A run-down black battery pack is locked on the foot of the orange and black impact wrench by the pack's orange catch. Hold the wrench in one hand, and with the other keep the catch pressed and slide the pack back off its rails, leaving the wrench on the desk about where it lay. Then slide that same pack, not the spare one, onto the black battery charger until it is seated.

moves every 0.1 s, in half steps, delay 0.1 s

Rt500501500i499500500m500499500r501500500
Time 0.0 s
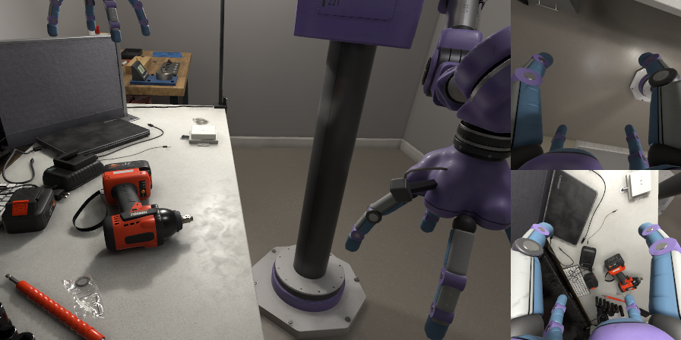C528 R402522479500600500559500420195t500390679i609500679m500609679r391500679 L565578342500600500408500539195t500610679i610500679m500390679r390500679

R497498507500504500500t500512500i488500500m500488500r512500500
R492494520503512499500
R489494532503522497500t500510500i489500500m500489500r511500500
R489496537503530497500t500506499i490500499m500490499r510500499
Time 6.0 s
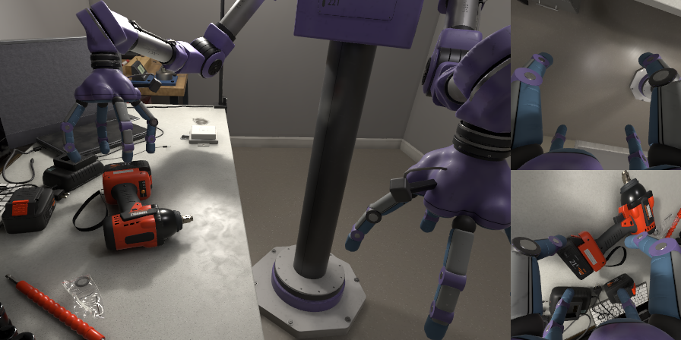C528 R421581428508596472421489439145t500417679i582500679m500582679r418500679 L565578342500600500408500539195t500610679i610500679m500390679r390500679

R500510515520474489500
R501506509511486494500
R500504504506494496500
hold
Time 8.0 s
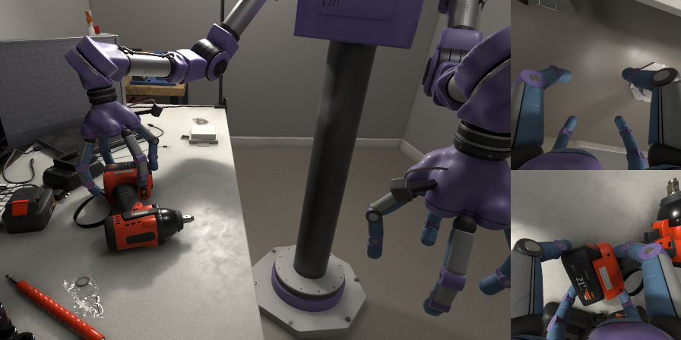C528 R425599431521597490436506423132t500429679i556500679m501580678r441499679 L565578342500600500408500539127t500575679i572500679m500428679r428500679

R504506502t500538490i453500479m499441485r549502479 Lt500488498i477500496m500523496r523500496
R510506496503500497500r549502479 Lt500495499i494500499m500506499r506500499
R521504491502502496500m498442484 L496500500t500498500i506500500m500494500r494500500
R542504481502504494500t500537490 L480502507499504502500i513500502m500487502r487500502
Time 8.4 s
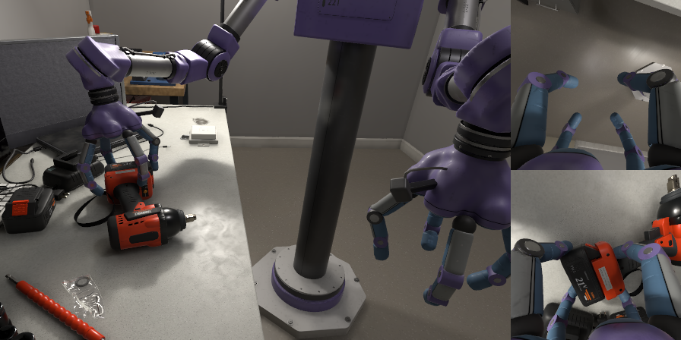C528 R426599431520597490435506424128t500431678i554500678m502578678r443499678 L565578342500600500408500539105t500566678i558500677m500442677r442500677

R563506472502504494500 L457504515500508506500
R584506463502506494500 L424508527497514512500
R594506460500506494500 L395510535497516518500
R597506458500506494500 L373514541497516523500
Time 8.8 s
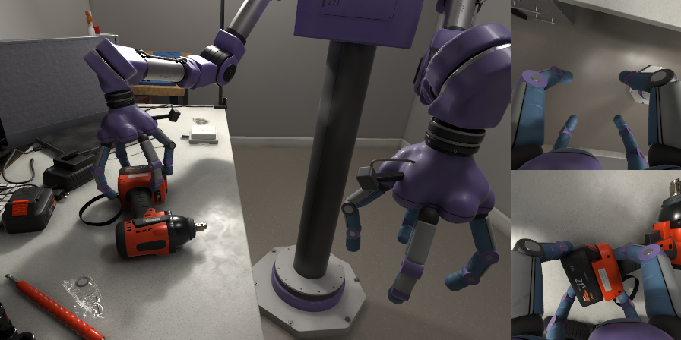C528 R438599426519598490431506428127t500431678i552502677m498578678r442497679 L552579347494600499411495546119t500570679i569500679m500431679r431500679

R599506458501506492500 L367516541498514525500
R599506458501506492500 L363518544498510527500
R598504460500504494500 L366518543498506527500
R599504458500504494500 L371520540499504530500
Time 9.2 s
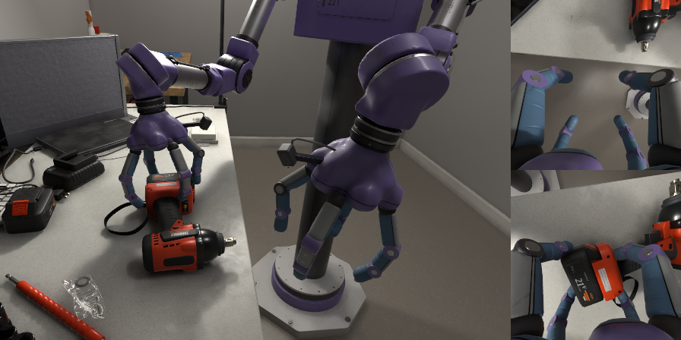C528 R456599418518598488427506432127t500431678i552502677m498578678r441497679 L524582355476597499418481554119t500570679i569500679m500431679r431500679

R597504458501504492500 L382520536499502530500
R589504463501504492500 L413516527499500523500
R576504468500504494500 L446510517498498514500
R557502476 L473504508499498508500
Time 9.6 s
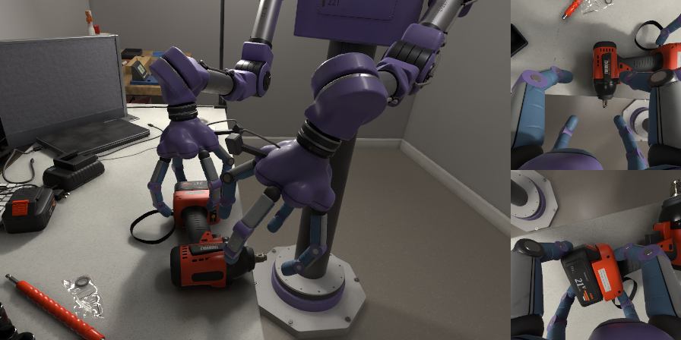C528 R473599411517598487423506437127t500431678i552502677m497578678r441497679 L501585362460592499423467555119t500570679i569500679m500431679r431500679

R542502482499498491500 L488502502
R523502490 L498502499498500504500
L500500500499500502500
hold
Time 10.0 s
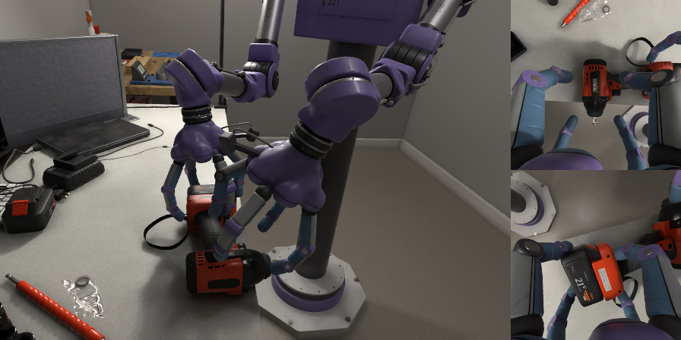C528 R479599408518598487422506438127t500431678i552502677m499578678r442498679 L499586363458591498424465555119t500570679i569500679m500431679r431500679

hold
hold
hold
hold
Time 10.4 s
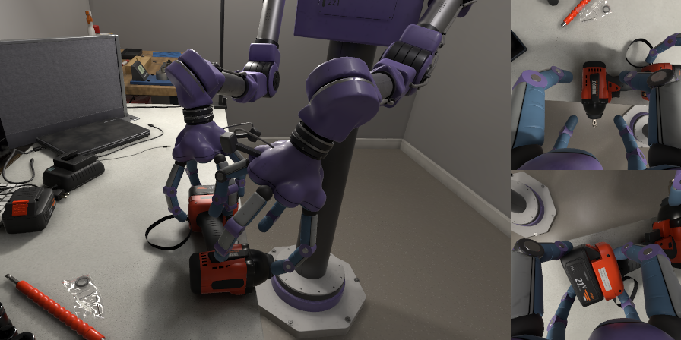C528 R480599408518597487422506438127t500431678i553501678m500578678r442498679 L499586363458591498424465555119t500570679i569500679m500431679r431500679

R500502500
hold
hold
hold
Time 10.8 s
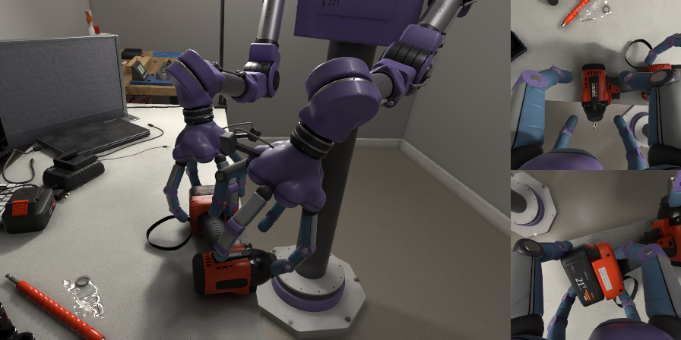C528 R480599408519597487422506437127t500431678i554500678m502577678r443498678 L499586363458591498424465555119t500570679i569500679m500431679r431500679

hold
hold
hold
hold
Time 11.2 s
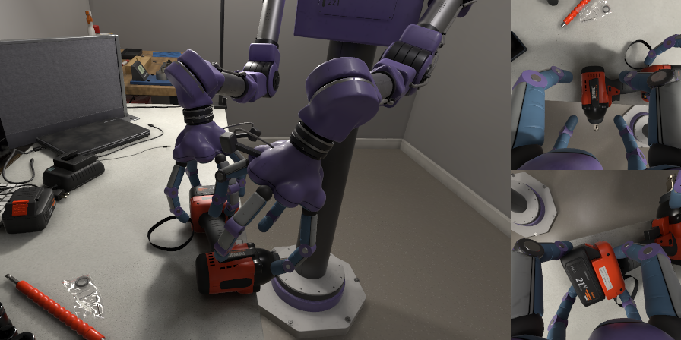C528 R480599408519597487423506437127t500431678i554499678m504577678r444499678 L499586363458591498424465555119t500570679i569500679m500431679r431500679

hold
hold
hold
hold
